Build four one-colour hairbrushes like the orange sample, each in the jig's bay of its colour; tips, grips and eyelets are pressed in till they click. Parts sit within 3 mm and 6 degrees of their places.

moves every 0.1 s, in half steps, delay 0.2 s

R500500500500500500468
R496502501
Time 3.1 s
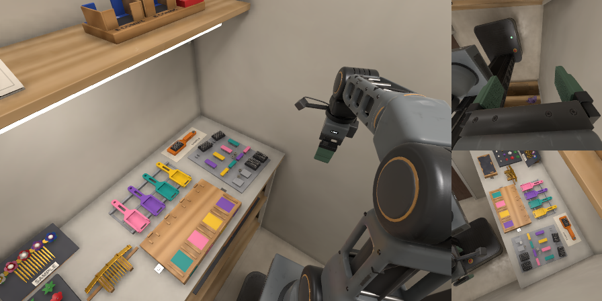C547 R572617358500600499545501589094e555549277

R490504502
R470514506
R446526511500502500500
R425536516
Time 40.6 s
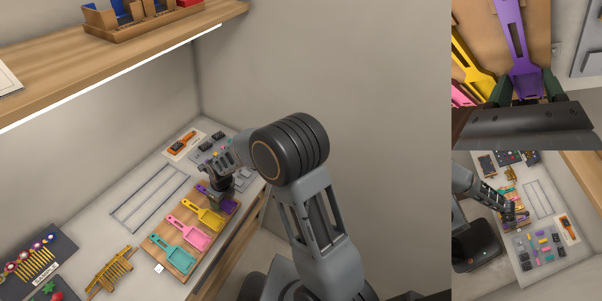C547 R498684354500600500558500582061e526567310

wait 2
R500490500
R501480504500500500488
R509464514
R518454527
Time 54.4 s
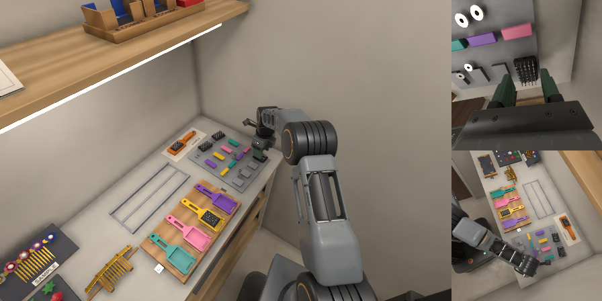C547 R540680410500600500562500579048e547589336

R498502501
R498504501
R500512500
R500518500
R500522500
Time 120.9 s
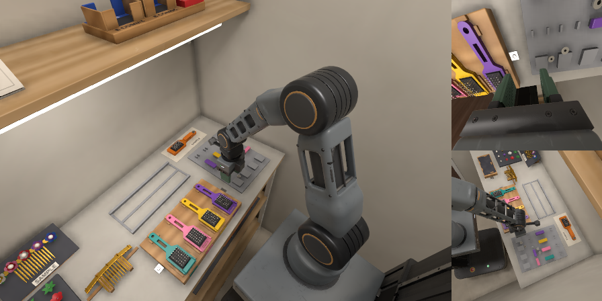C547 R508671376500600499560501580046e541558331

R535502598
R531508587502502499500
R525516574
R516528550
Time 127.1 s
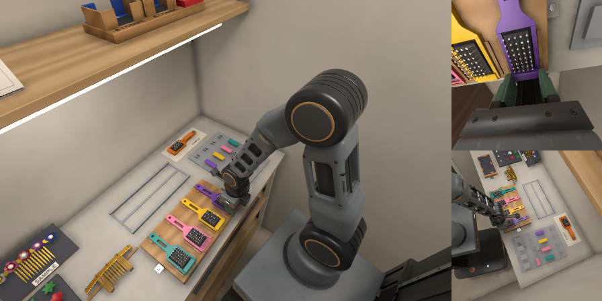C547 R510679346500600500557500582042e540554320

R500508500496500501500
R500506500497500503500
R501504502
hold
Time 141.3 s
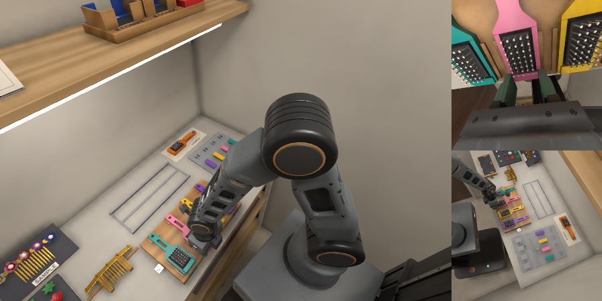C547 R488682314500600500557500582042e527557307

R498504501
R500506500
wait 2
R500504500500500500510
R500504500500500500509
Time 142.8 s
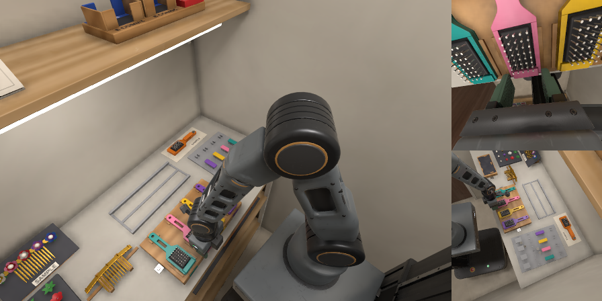C547 R490681313502600499557500582051e528557307

hold
R500500500500500500469
hold
hold
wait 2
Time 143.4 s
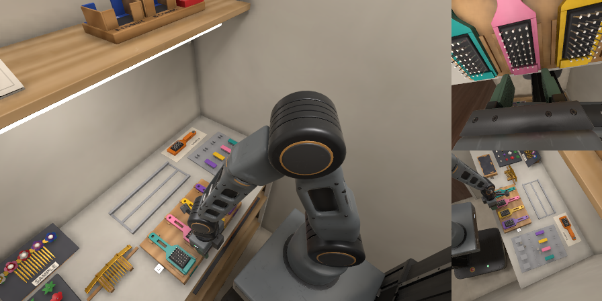C547 R490681313502600499557500582050e529556307

hold
hold
hold
R500504500
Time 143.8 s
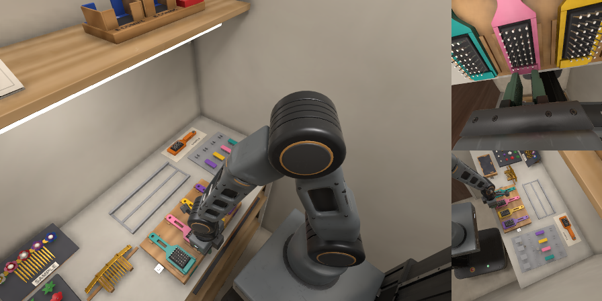C547 R490681313502600499557500582020e529556307

R500508500
R500514500
R500518500
R500522500
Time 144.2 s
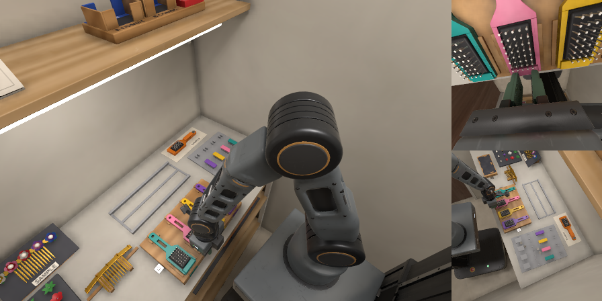C547 R490682313502600499557500582020e528557307

R500528500
R500530500
hold
hold
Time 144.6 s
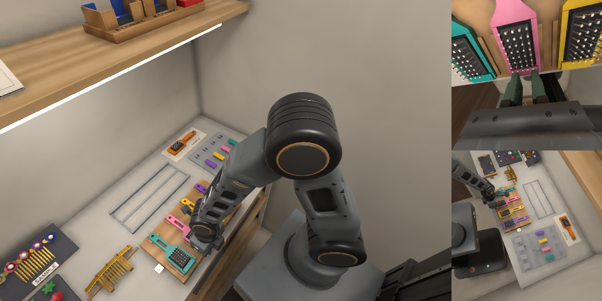C547 R490682313500600500557500582020e528557307

R500522500
R500508500496500495505
R501480504
R504452511
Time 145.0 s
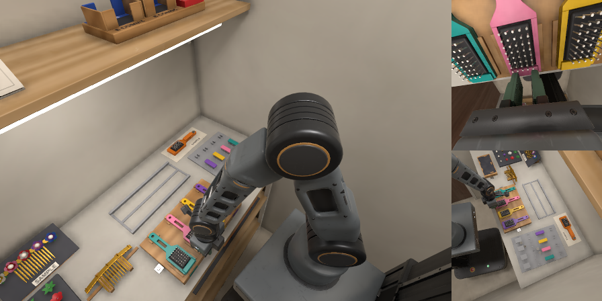C547 R490682313501600500557500582020e528557307

R513442529
R519456553499500496500
R523478577496500495500
R529492592495500493500
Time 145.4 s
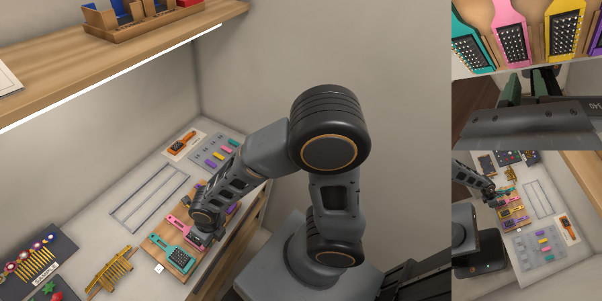C547 R492673317502600498557500582025e536554307

R533500599495500493500
R533502599497500492500
R533502599498500494500
R533500599498500494500
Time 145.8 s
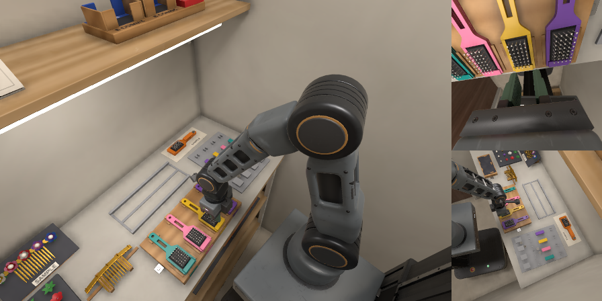C547 R498671337507600494557501582025e539553313

R534500600497500492500
R532502601497500492500
R532502599496500495500
R533500599496500495500
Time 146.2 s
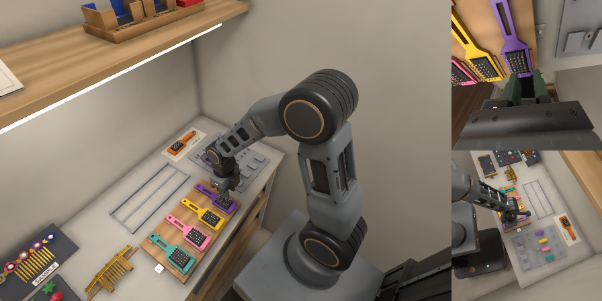C547 R505671358511599491557501582025e538556323

R534500600497500492500
R532504599497500492500
R527510588498500494500
R525516574498500494500
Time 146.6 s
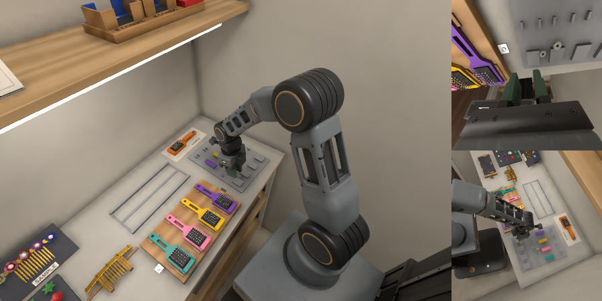C547 R512671379515598487557502582025e538561335

R516530550
R508542527
R503544509
R501540502
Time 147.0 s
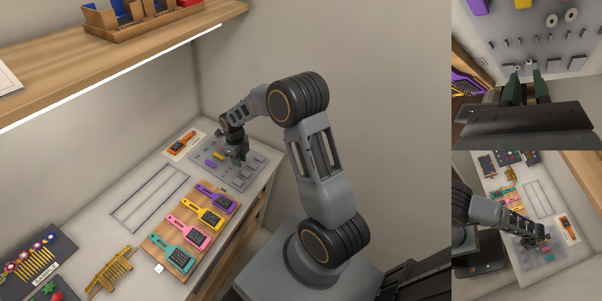C547 R516676392518597485557502582025e538568345

R500528500
R500514500
hold
hold
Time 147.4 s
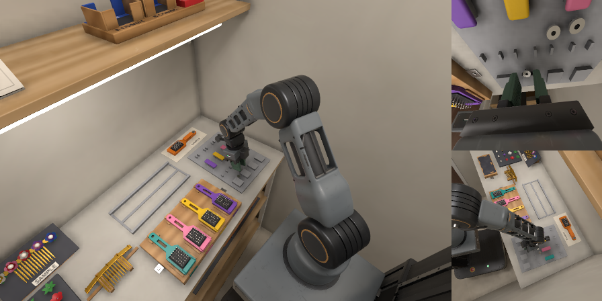C547 R516683393518597486557502582025e536572350

hold
R500502500
R500504500
R502508499
R501512497499500498500
R503516497
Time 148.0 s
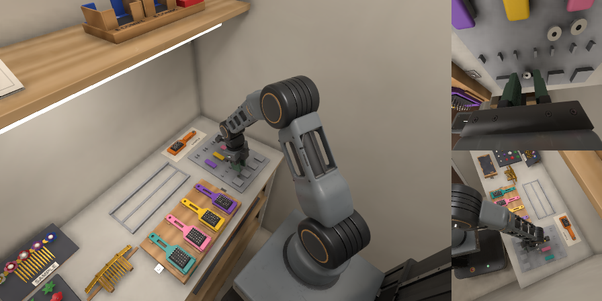C547 R517684393518597486557502582025e535572350

R503516497
R502512499
R500506500
hold
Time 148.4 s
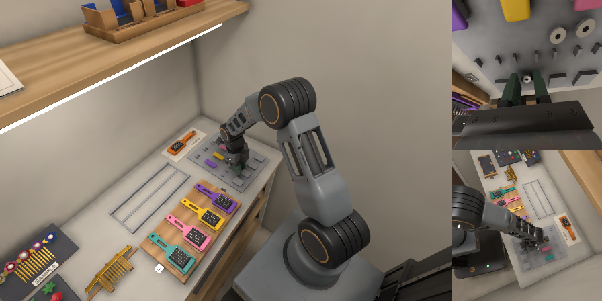C547 R517687392519597486557501582025e535574351

R502500499500500500475
hold
R500500500
hold
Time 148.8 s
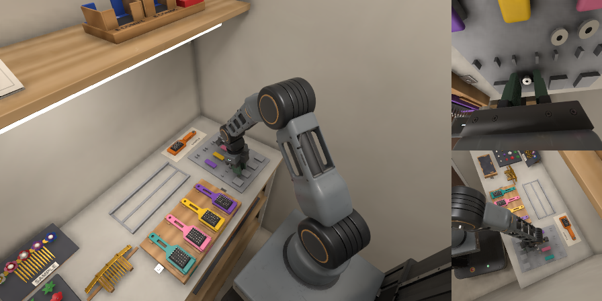C547 R517688392519597486557501582025e535574352

hold
hold
hold
hold
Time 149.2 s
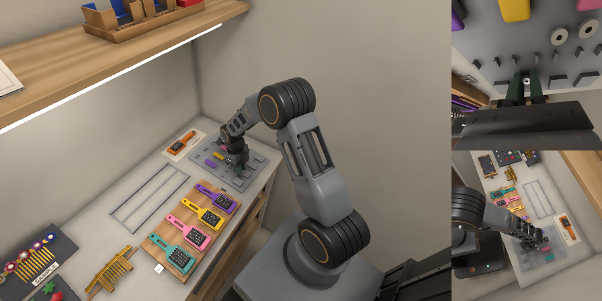C547 R517688392519597486557501582014e535574352

R500490500
R500476500
R497452497
R492434490
R476440475501500502500
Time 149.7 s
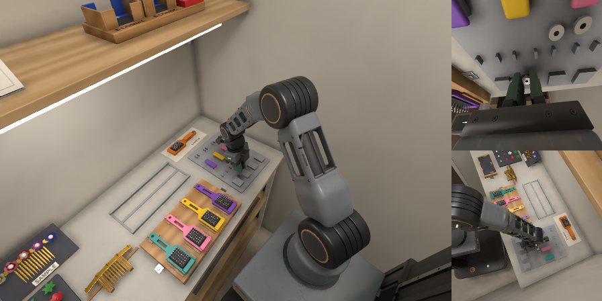C547 R517684392518597486557501582014e535573350

R457458458501500504500
R439478443503500503500
R429492432504500505500
R422500424503500508500
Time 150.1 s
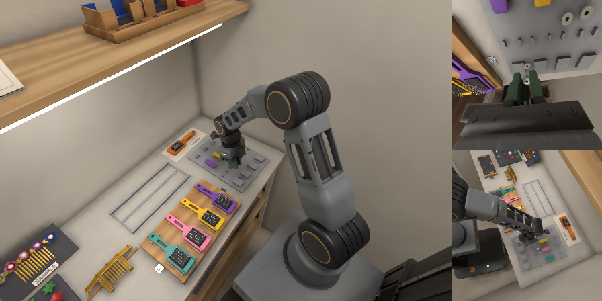C547 R510673386517598487557501582014e536566342

R422500424503500508500
R422502424505500507500
R420502425505500507500
R422500426503500508500
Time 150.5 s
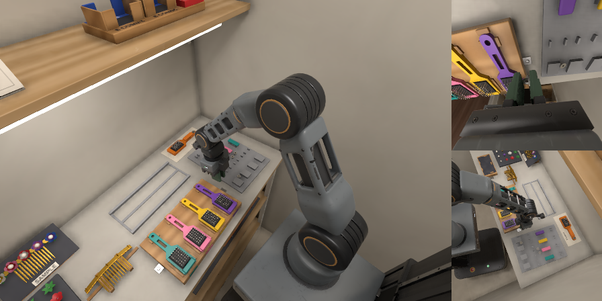C547 R494672370513599490557501582014e531563334

R422500426503500508500
R420500425505500507500
R420500425504500505500
R422500426502500506500
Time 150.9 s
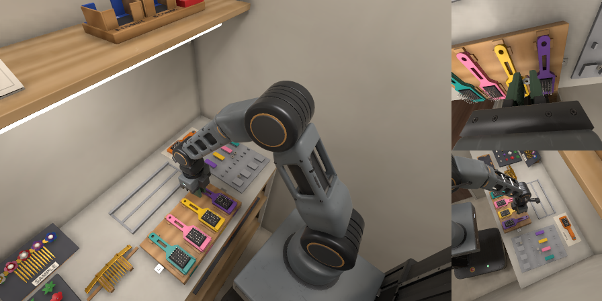C547 R477672354508599494557500582014e525563326

R422500424503500508500
R420500425505500507500
R422500426505500507500
R428504430502500506500
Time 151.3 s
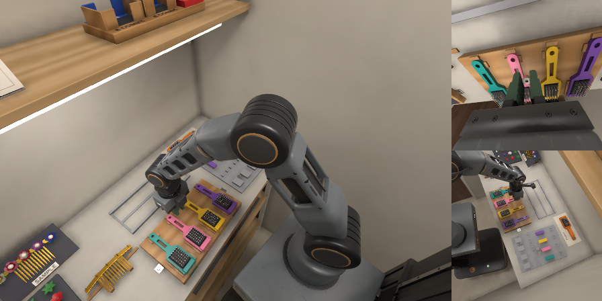C547 R460672337505600497557500582014e518565318

R438506441502500506500
R456514461
R475520477501500504500
R488522491
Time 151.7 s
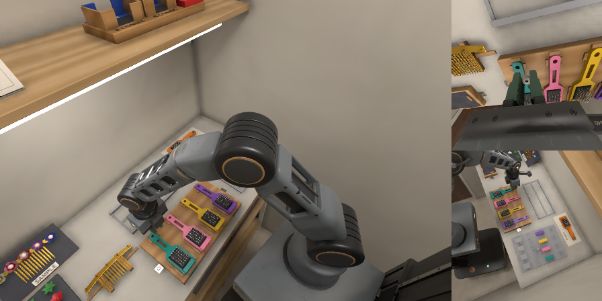C547 R446673323501600500557500582014e511569312

R497520497
R500514500
R501508502
hold
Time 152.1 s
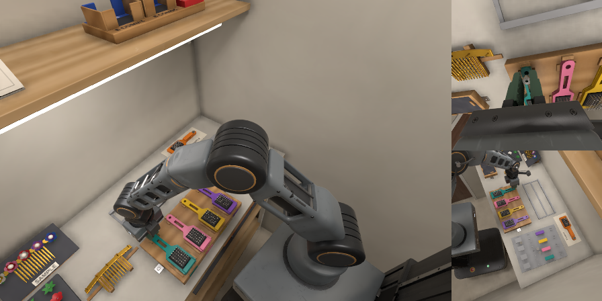C547 R443678321500600500557500582014e507572310

hold
R500500500
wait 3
R501500497
R501500496500498500500
R501502496
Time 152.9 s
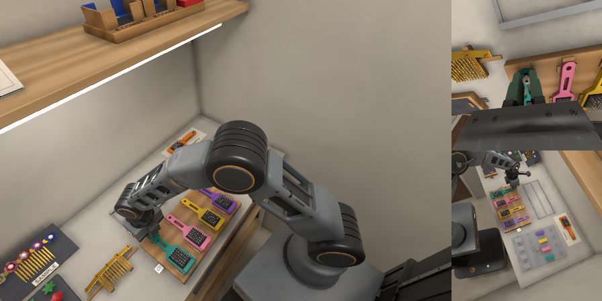C547 R444679321500600500557500582014e507573311

R501506497
R502508499
R500508500
R500506500
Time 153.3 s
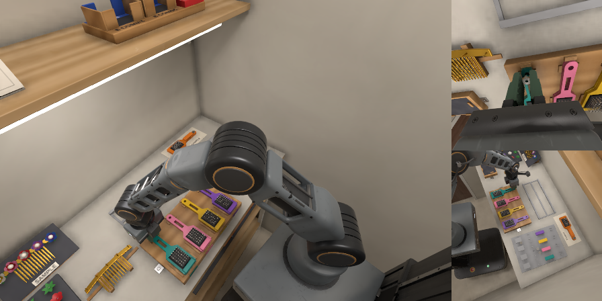C547 R444679321500600500556500583014e507573310

R499506503
R498506505
R497504503
R500502500
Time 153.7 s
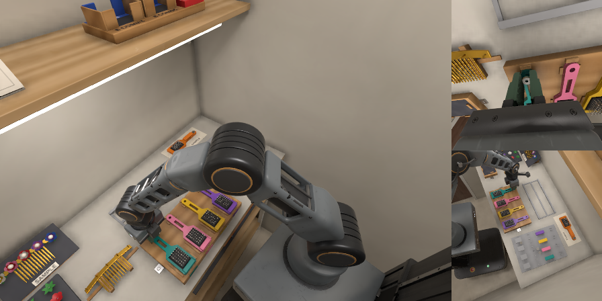C547 R444681321500600500556500583014e506574310

hold
hold
hold
R500506500
R500510500500500500510
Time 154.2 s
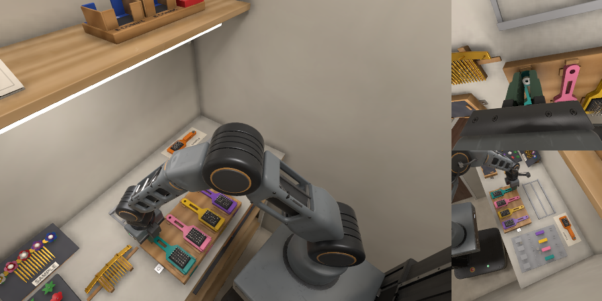C547 R443681321500600500556500583014e505574311

hold
hold
hold
hold
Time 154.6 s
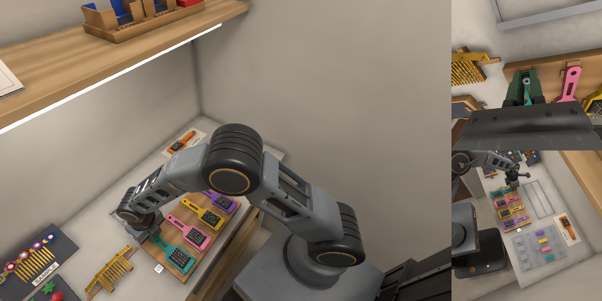C547 R443682321500600500556500583014e505575311

hold
hold
R500492500
R500484500500500500484
hold
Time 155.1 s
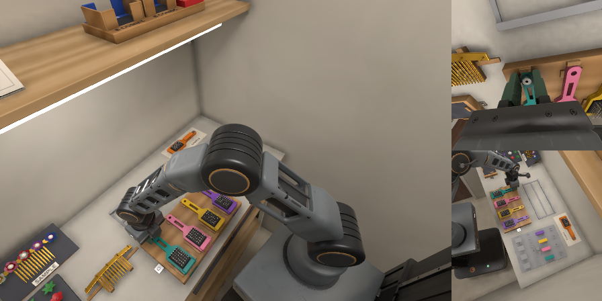C547 R443682321500600500556500583024e505575311

R500496500
hold
hold
hold
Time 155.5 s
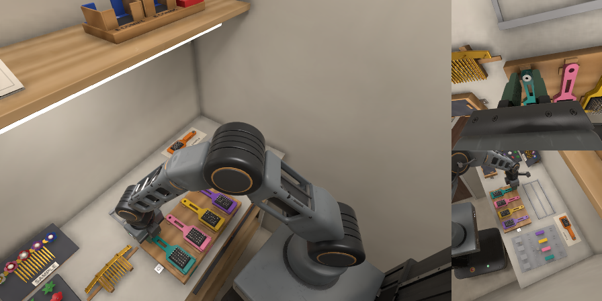C547 R443680321500600500556500583023e506574310

hold
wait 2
R500506500
R500512500
R500516500
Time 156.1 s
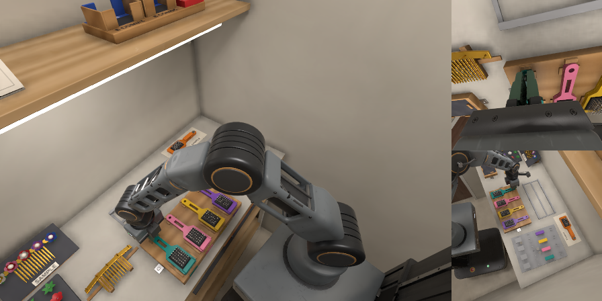C547 R443680321500600500556500583006e506574310

R500520500
R500526500
R500530500
R500530500
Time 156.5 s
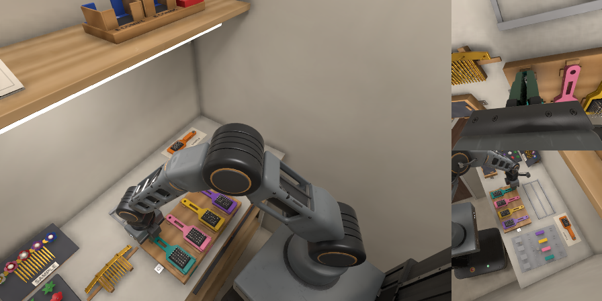C547 R443682321499600500556500583006e505574311

hold
hold
R500520500
R500506500
R501482502
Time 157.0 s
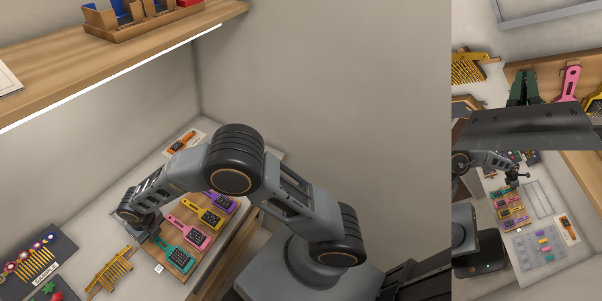C547 R443682321499600500556500583006e505575311

R504456505500498500519
R516456515499494503500
R531476527499486503500
R550492546498478505500
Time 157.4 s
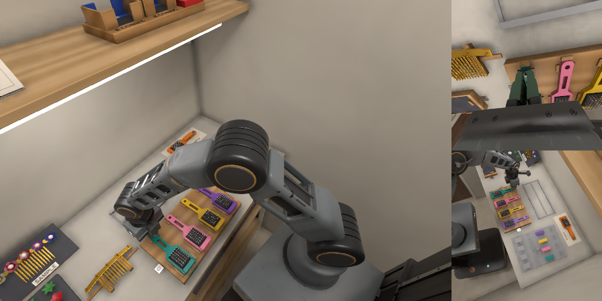C547 R444676322500600500555500583006e507572310

R567498561498472507500
R576500568496470508500
R576500570496468508500
R578500570496466508500
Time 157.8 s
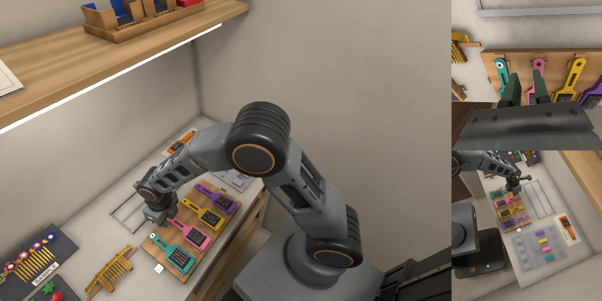C547 R456674332495600497540504592025e515566315

R578500570498466507500
R579500571498466507500
R576500570496468508500
R576500570496468508500
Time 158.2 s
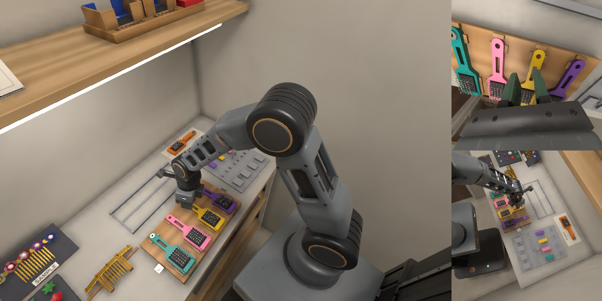C547 R473674348490599493516509598025e525561322

R578500570498466507500
R580500569498466507500
R578500570496466508500
R578502570496466508500
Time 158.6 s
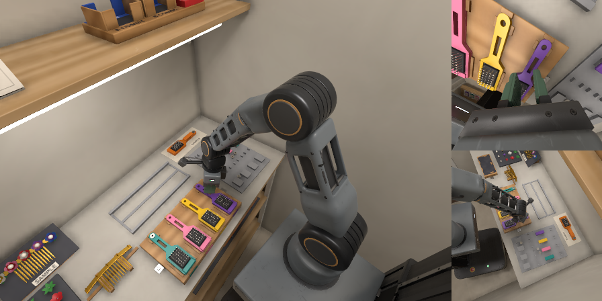C547 R490674363486598487491512599025e533560329

R578502568498468507500
R572500563498470507500
R560502555498474505500
R541512536499482503500
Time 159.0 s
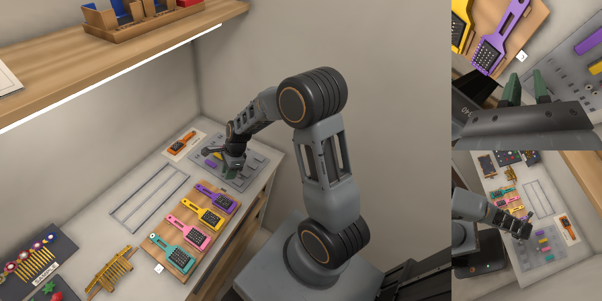C547 R507674377484597481467513594025e541561337

R522524520500490500500
R507536508
R501540504500498500500
R500530500
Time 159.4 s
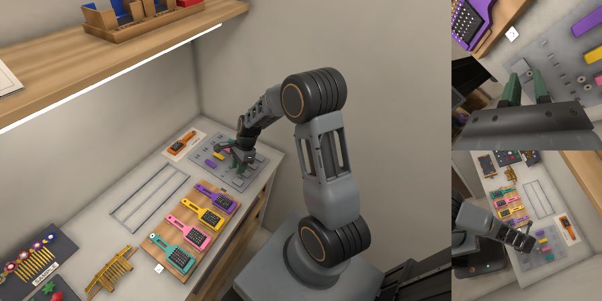C547 R514677384484596478456513589025e544564344

R500518500
hold
hold
hold
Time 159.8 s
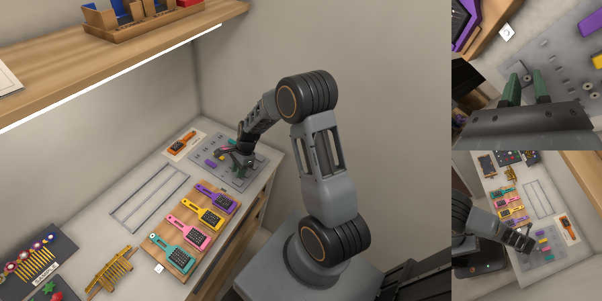C547 R514683384484596477456514589025e543568348

R499500498502500499500
R499500498501500497500
R499500496501500497500
R497502497501500497500
R497506497501500497500
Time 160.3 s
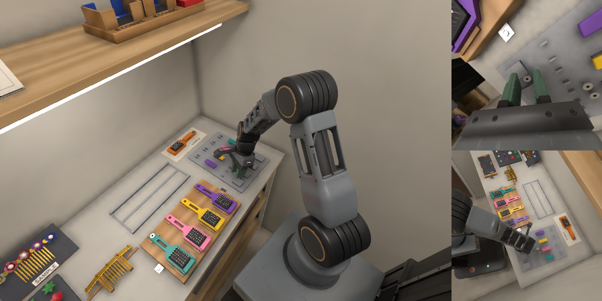C547 R514683384485596478456513589025e542568348

R497512497
R499514496
R499514496
R499510498
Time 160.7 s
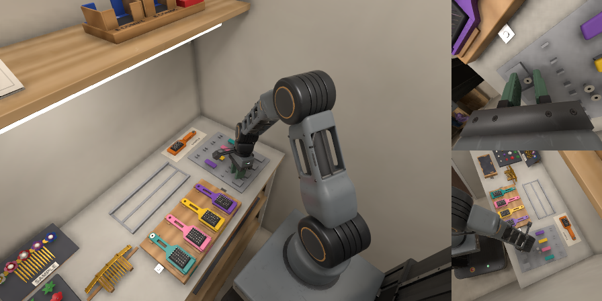C547 R514685383486597479456513589025e541568348

R500506500
hold
R500500500
R500500500500500500475
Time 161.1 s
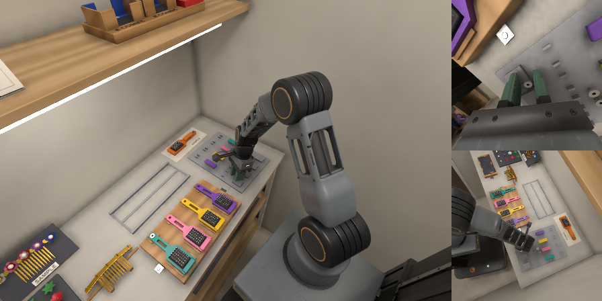C547 R513687383486597479456513589025e541569349

hold
hold
hold
hold
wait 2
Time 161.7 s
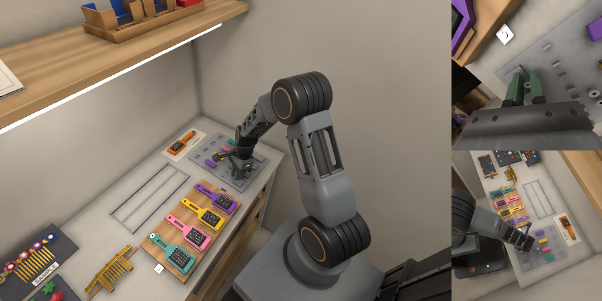C547 R514687383486597479456513589014e541569349

hold
R500490500
R499478498
R497454497500502500500
R491436493500504500500
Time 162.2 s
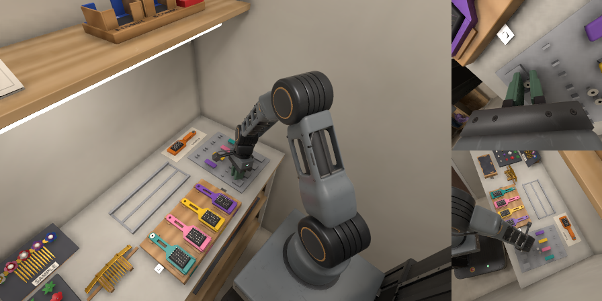C547 R513685383486597479456513589014e541569349

R477440483501512497500
R459460470502520495500
R440480458502528493500
R430494449504532492500
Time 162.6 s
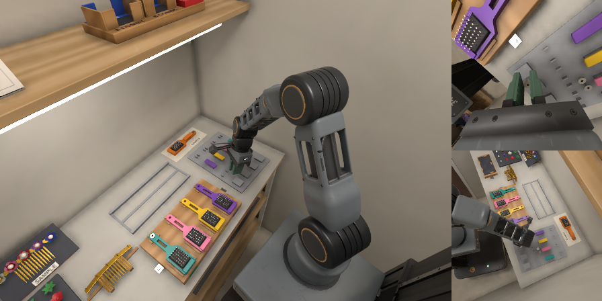C547 R510674380486597481462513592014e543563341

R428500447504534492500
R428500447504536494500
R427500445502538495500
R427500445502536493500
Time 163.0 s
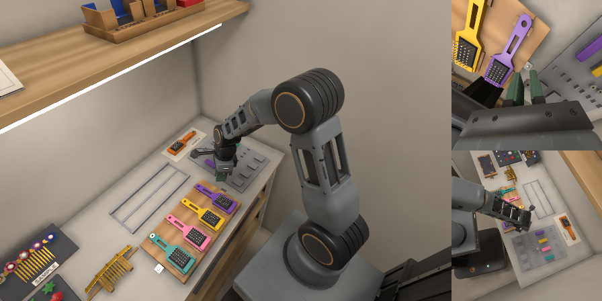C547 R495672370488598487486512598014e538560333

R428500447504536492500
R428500447504536492500
R427500445504536492500
R427502445504536492500
